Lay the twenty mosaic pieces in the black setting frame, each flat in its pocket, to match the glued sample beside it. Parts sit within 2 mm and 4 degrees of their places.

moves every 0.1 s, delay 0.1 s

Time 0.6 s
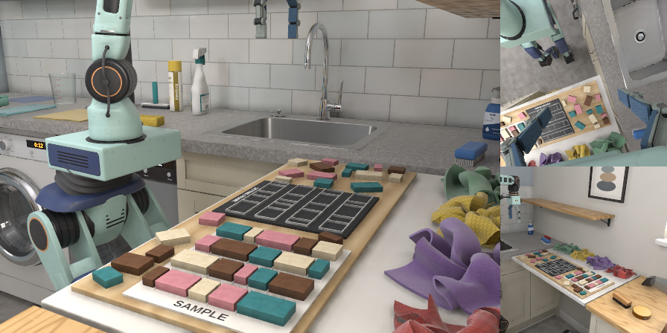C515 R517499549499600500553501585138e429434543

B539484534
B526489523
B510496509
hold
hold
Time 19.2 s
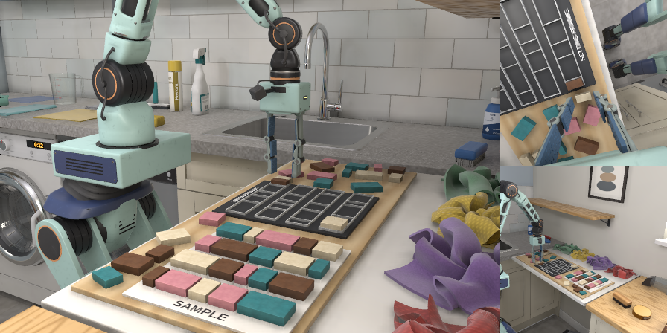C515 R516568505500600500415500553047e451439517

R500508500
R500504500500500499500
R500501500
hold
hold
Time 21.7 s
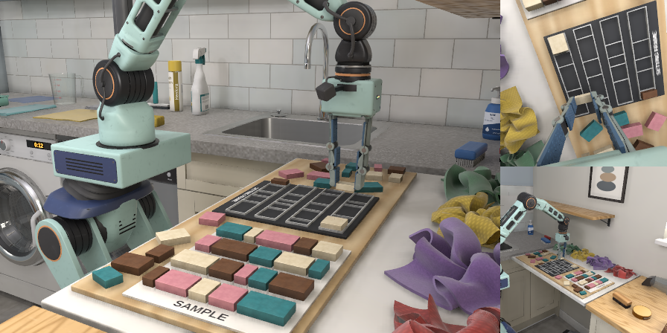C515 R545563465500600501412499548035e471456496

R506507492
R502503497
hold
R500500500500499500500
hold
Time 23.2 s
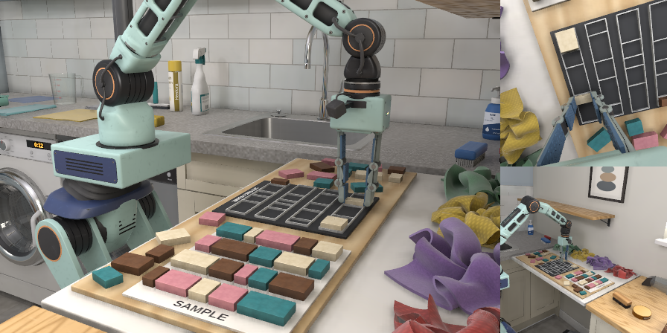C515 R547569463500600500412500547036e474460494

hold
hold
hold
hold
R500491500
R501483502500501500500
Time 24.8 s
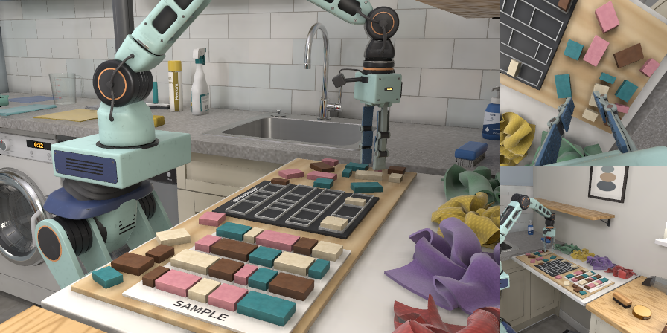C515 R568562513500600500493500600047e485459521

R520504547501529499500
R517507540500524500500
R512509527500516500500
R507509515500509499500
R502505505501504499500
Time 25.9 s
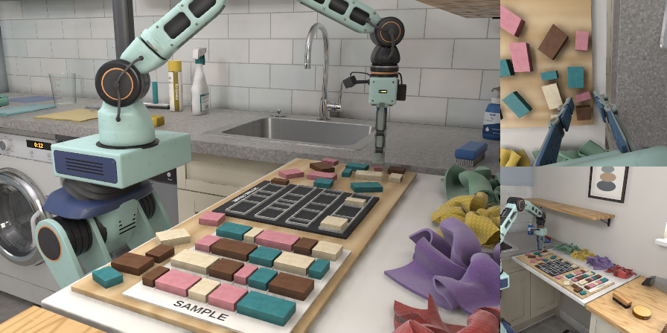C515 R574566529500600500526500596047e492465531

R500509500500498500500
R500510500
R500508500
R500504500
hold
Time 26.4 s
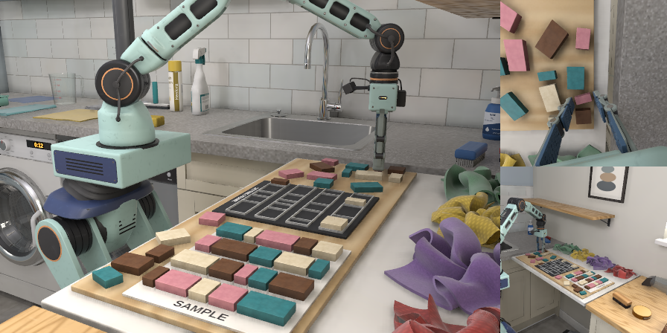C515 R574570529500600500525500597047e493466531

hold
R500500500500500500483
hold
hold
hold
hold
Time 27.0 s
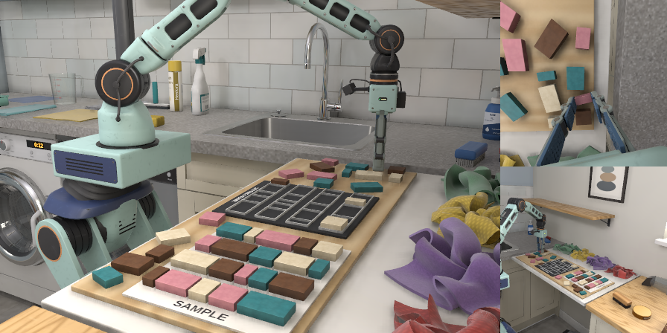C515 R574570529500600500525500597035e493466531

hold
R500498500500500500493
R500489500500500500504
R499479498500499500500
R490478489500494500500
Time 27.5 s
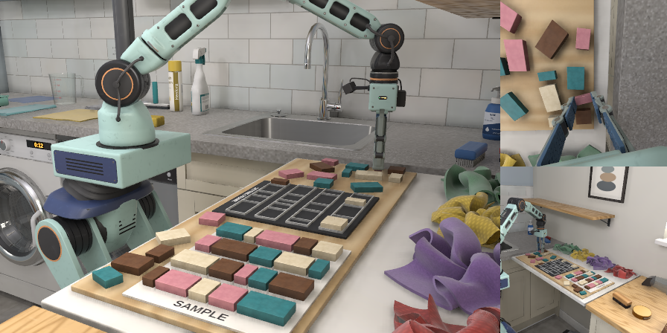C515 R574567529500600500525500597035e491464531

R479484479500487500500
R468491467500480500500
R461496460500476501500
R457499456500474501500
R457500456500473501500
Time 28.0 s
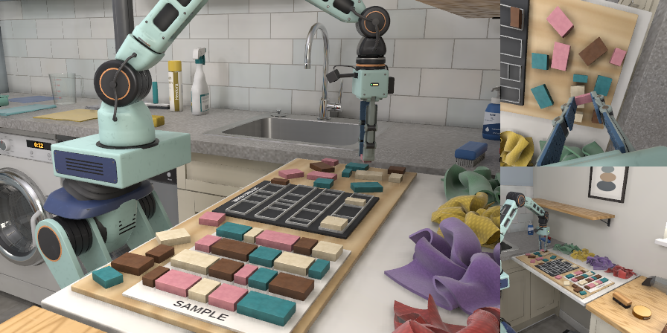C515 R557561510501600500487500599035e478452521

R457500455500473501500
R457500455500473501500
R457500456500473501500
R457500456499473501500
R457500456499473501500
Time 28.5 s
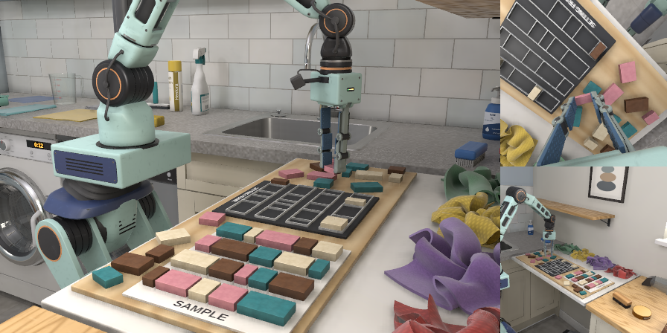C515 R536561488501600501444500583035e462445511

R459501457499474501500
R463504462499476501500
R469507468500480501500
R479508479500487500500
R488509488500492500500
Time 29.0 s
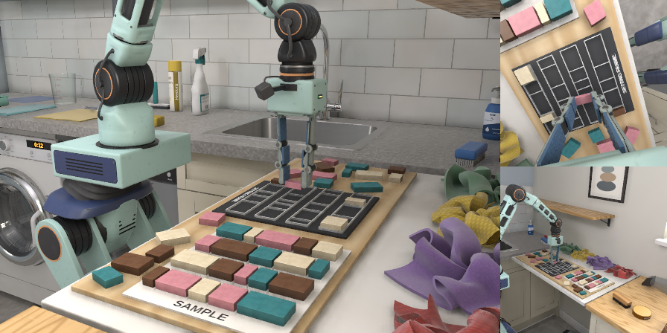C515 R516563468500600501414500552035e453443504

R495506495
hold
hold
hold
hold
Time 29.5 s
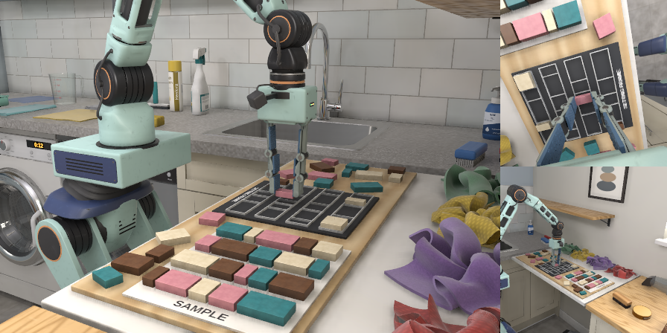C515 R514565466500600501412500548035e453443503

R500504500500500501500
R501508500
R501509500
R500507500
R499505500
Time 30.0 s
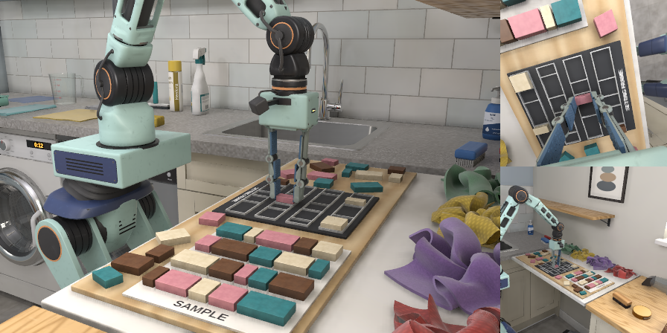C515 R514569466499600501412499548035e455445502

R500502500
hold
hold
R500501500500500500511
hold
hold
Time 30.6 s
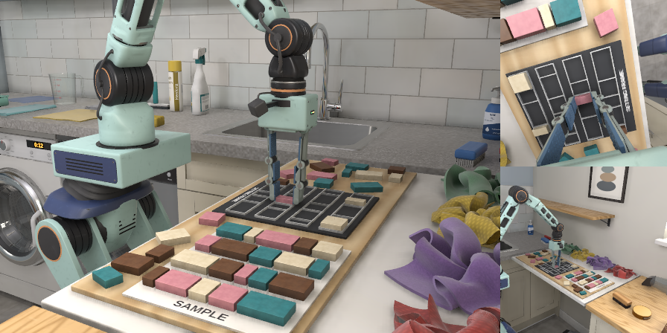C515 R514569466500600500412499548042e455445502

hold
R500500500
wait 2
R500491500
R502483501500501500500
R510483509500507500500
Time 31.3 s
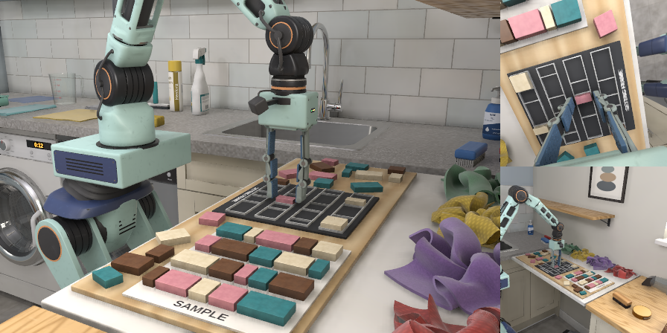C515 R514565466500600500412499548046e454444503

R520489519500516500500
R532495529500524500500
R540498536500530500500
R542500539500532500500
R543500540500533500500
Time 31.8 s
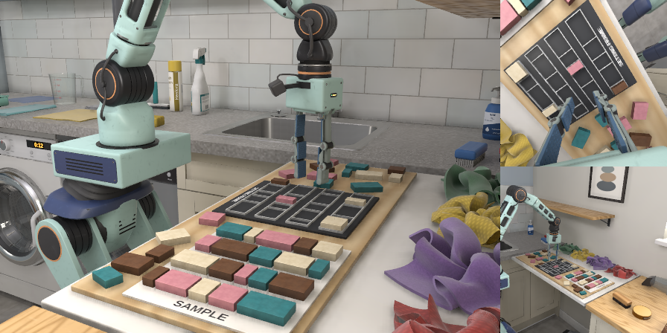C515 R532562482499600500443499582046e463446510

R542500539500533499500
R542501539500533499500
R543500539501533499500
R542500539501533499500
R538503535500530499500e526516522
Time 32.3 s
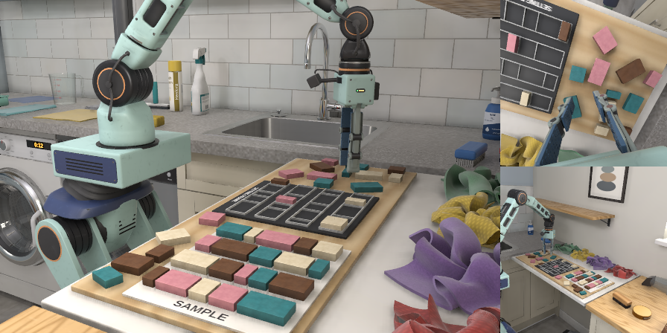C515 R555562504499600500502500600046e478453519

R531507529500525499500
R521509519500516499500
R512509510500509499500
R505505504500504499500
R501502501
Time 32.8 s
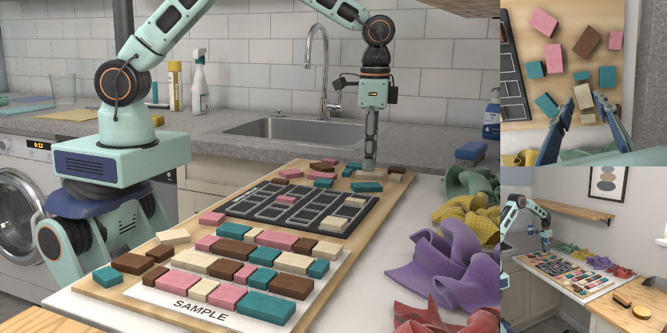C515 R565566513500600500530500595046e486459525

hold
hold
R500500500
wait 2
R500505500
R500509500
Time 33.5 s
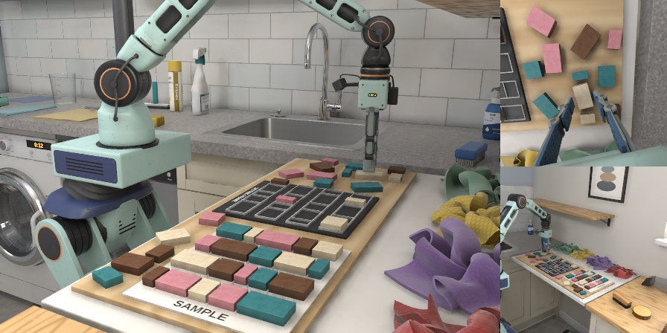C515 R565566513500600500530500595046e486459525

R500510500
R500508500
hold
hold
hold
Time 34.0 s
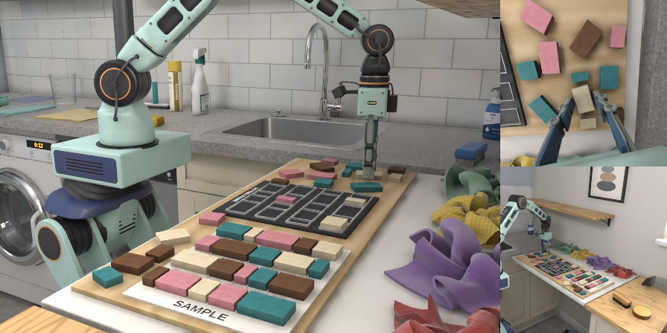C515 R565570513500600500530500595046e487460525

R500500500500500500484
hold
hold
hold
hold
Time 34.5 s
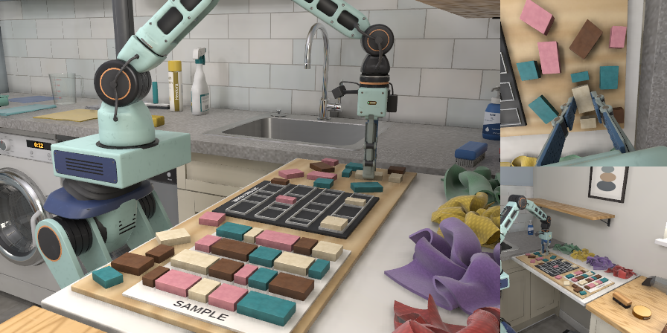C515 R565570513500600500530500595035e487460525

hold
R500494500500500500493
R500483500500500500504
R495477497500496500500
R488480491500489500500
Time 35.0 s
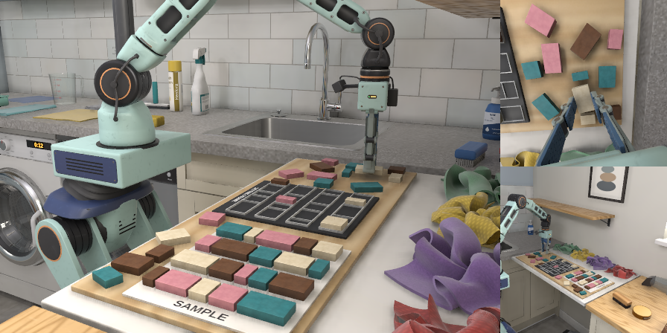C515 R564564513500600500528500596035e485458525

R479487485500480501500
R471494479500472501500
R467499477500469500500
R465500475500467500500
R464500475500466501500
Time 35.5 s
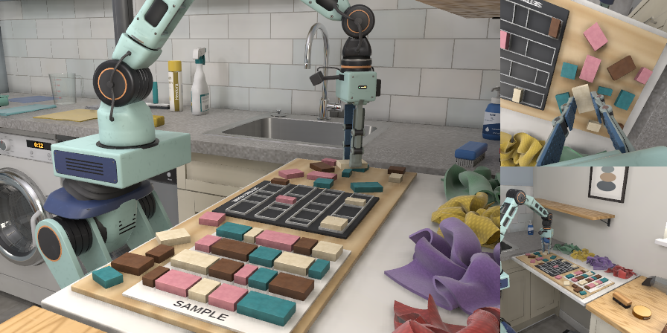C515 R547561500501600500471500596035e472449518

R465500476500467501500
R466500476499467501500
R466499476499467501500
R468501477500469501500
R472505480500474501500
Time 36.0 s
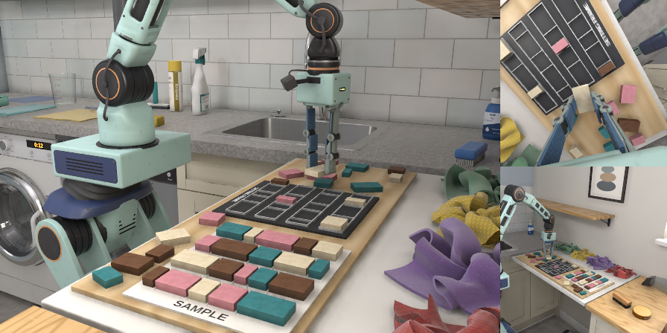C515 R529561487500600500422500562035e460444512

R479508485500480500500
R487509491500487500500
R493507496499493501500
R498504499
hold
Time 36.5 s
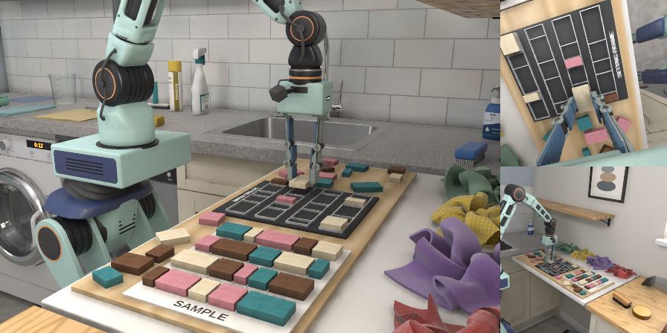C515 R524565484500600500412500547035e457443510

hold
hold
hold
R499504499501500500500
R499508499
R500509499
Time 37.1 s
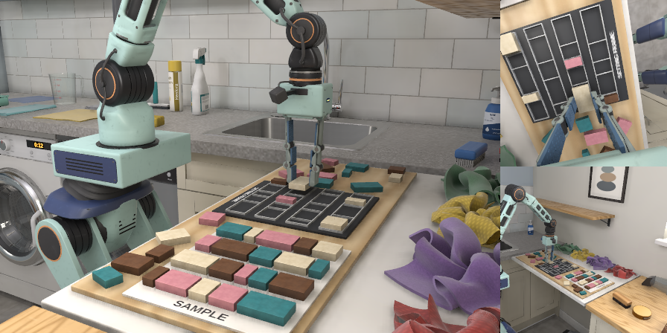C515 R524567484499600501412499548035e458444509

R500508500
R500504500
hold
R500501500
hold
R500501500500499500512
hold
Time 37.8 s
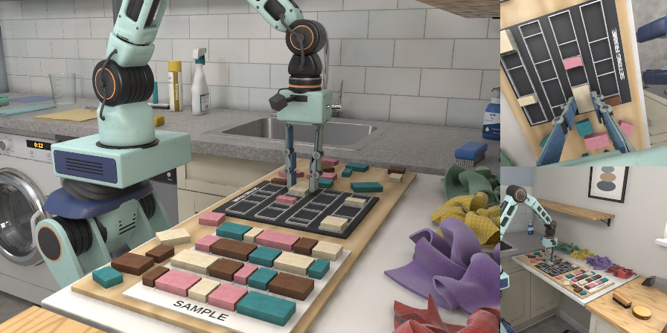C515 R524569484500600501412499547035e459444508

hold
hold
hold
hold
R500491500
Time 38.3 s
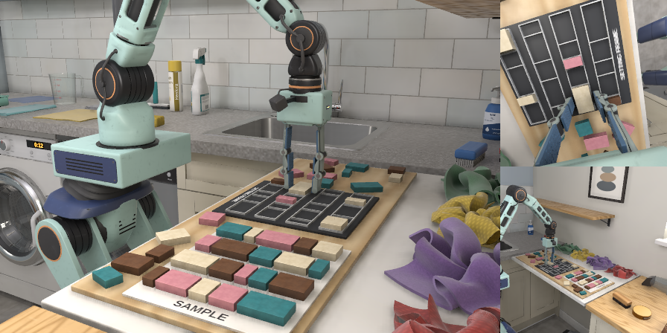C515 R524569484500600501412499547047e459444508

R502483502
R510483511500499500500
R519490521500497500500
R526498528499496500500
R526505529499496500500
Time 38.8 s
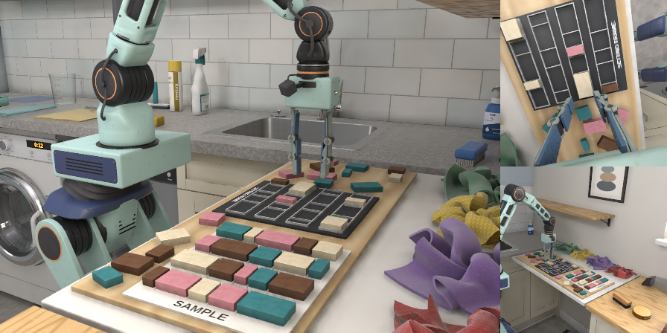C515 R531563492500600500410500543047e460444511

R520509522500497500500
R512510513
R505506505
hold
R500500500500499499500
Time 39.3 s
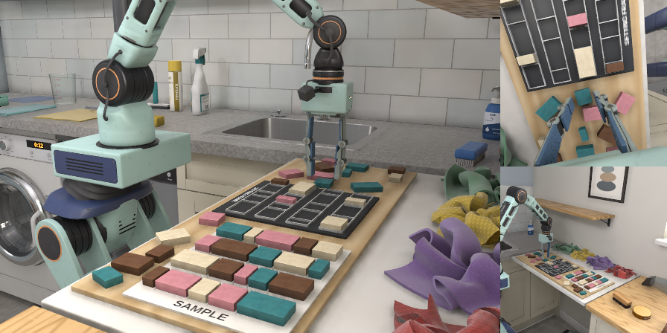C515 R537566498499600500409500541047e466446512

hold
hold
R500504500
R500509500
R500510500
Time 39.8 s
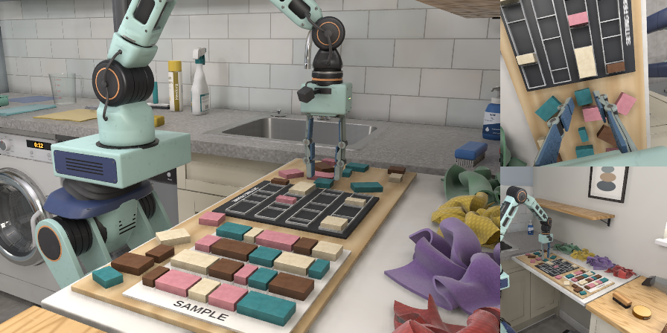C515 R537568498500600500408500540047e466447511

R500507500
R500504500
hold
hold
hold
R500500500500500500483
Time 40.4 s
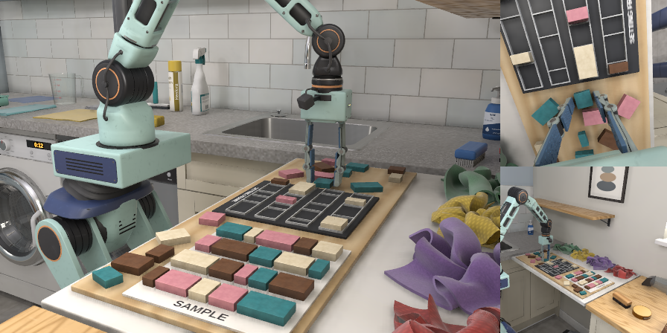C515 R537570498500600500408500540047e467448511

hold
hold
hold
hold
R500500500500500500493
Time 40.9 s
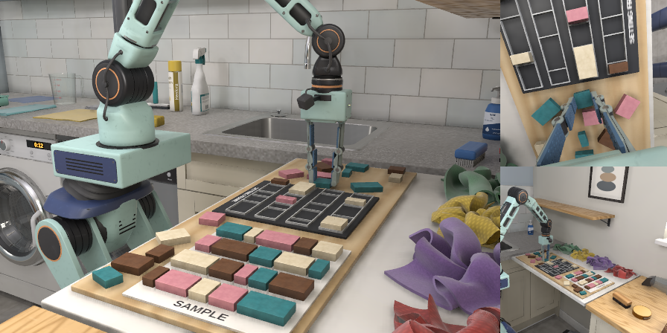C515 R537570498500600500408500540035e467448511

R500494500500500500504
R500483500
R498477494
R495480482500501500500
R492487468501502500500
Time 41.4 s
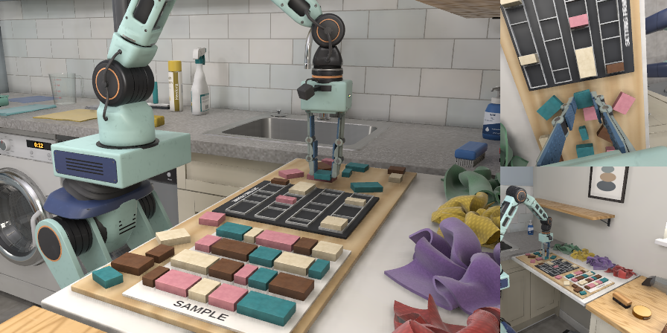C515 R536563496500600500409500540035e463445512

R490494455501503500500
R487499450500503501500
R487501448499503501500
R487502451499503500500
R489505458
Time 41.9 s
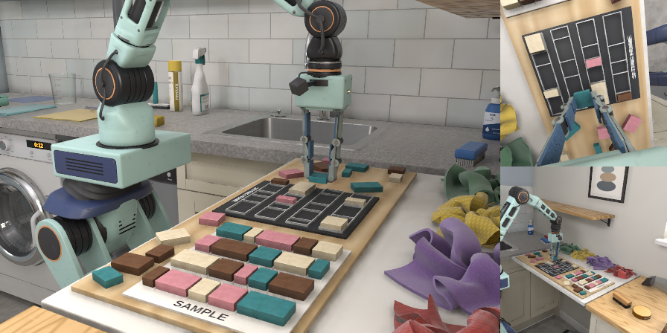C515 R530561469500600501411499546035e461447502

R492508468499502500500
R495509480
R498507490
hold
hold
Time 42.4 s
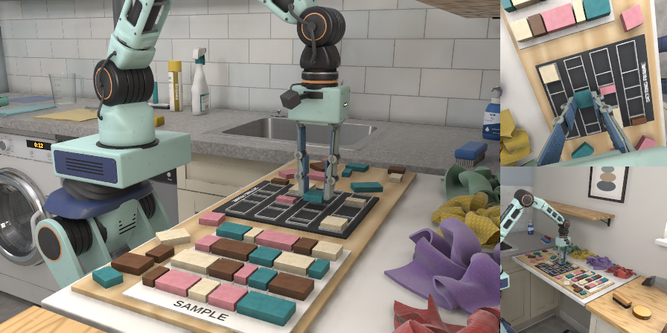C515 R527565459500600500412500547035e462450497

hold
hold
hold
R500505500
R501509501
R501510501
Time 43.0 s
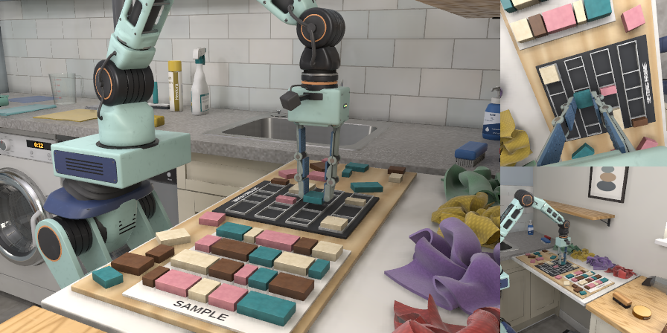C515 R527566459500600500412500547035e463451497

R500507500
R499505500
hold
R500500500
hold
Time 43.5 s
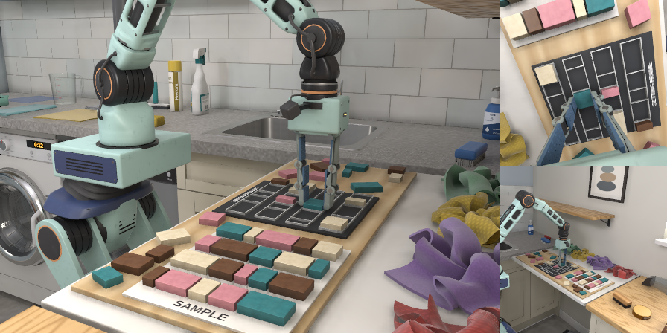C515 R527569459500600500412500547035e463451496

R500500500500500500512
hold
hold
hold
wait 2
R500492500
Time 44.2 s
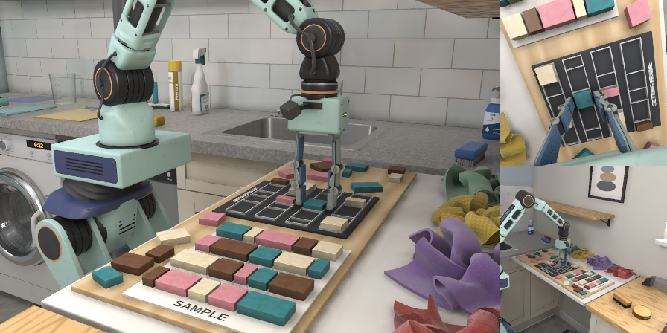C515 R527569459500600500412500547047e463451496

R501484501500501500500
R507483508500507500500
R516488516500514500500
R524494524500521500500
R530499529501527500500
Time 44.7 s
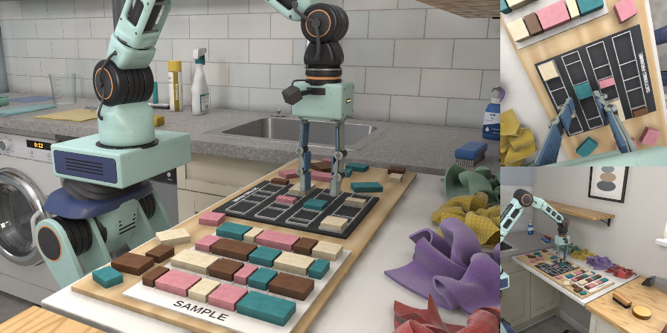C515 R532562464500600500420500560047e465450501

R532501532501530500500
R532500532500530500500
R532500533500530500500
R530501531500529499500
R528504528500527499500
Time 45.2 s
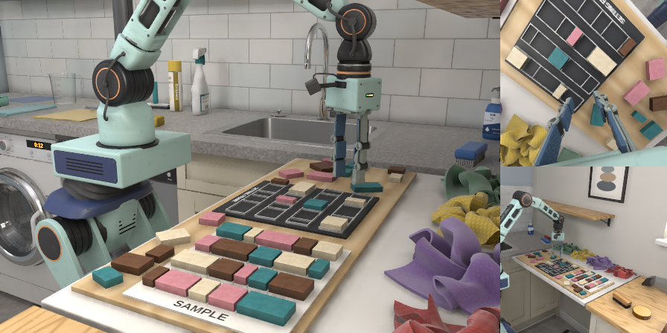C515 R549562481500600500464500593047e476454510

R524506524500522499500
R515509516500515500500
R509509509500509500500
R504506503
hold
